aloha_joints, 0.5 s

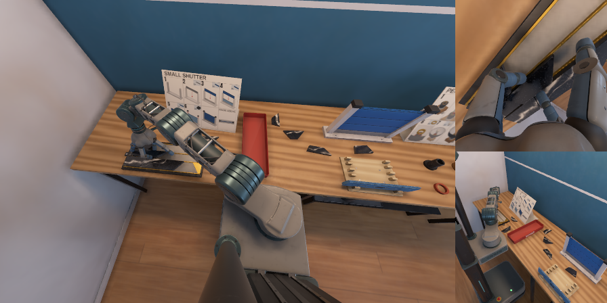R joints -62 5 75 37 -37 72 -88, 331 611 801, -23 0 -97, -97 0 23, 36, tips 0 -26 158, 109 0 150, 0 28 157, -109 0 150. Torso joints 581. Base. Head 6 63. Camera 2 169 1533, 45 4 -89, 10 -100 0
[-1.080, 0.091, 1.309, 0.652, -0.647, 1.250, -1.541, 0.22, 0.000, -0.026, 0.158, 0.109, 0.000, 0.150, 0.000, 0.028, 0.157, -0.109, 0.000, 0.150, 0.581, 0.000, 0.000, 0.000, 0.098, 1.100]

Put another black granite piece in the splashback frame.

[-1.079, 0.091, 1.313, 0.647, -0.641, 1.251, -1.545, 0.29, 0.000, -0.032, 0.158, 0.108, 0.000, 0.150, 0.000, 0.033, 0.158, -0.110, 0.000, 0.149, 0.581, 0.000, 0.000, 0.000, 0.095, 1.099]
